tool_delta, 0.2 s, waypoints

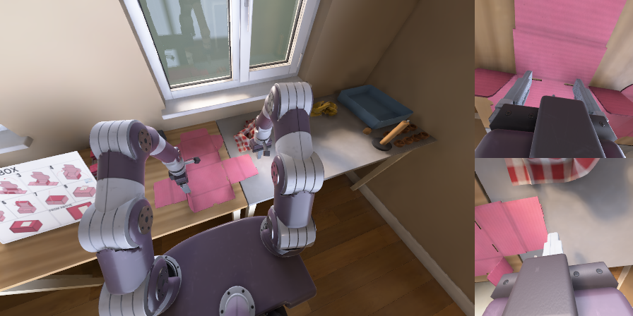R 110 664 497, 0 100 1, 94 -1 35, 0. L -257 712 363, 0 100 -1, -35 1 94, 84. Base. Camera 1516, 0 81 59, 100 0 0

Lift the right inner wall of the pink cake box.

R500500500 L500499502500500500500 B500500500
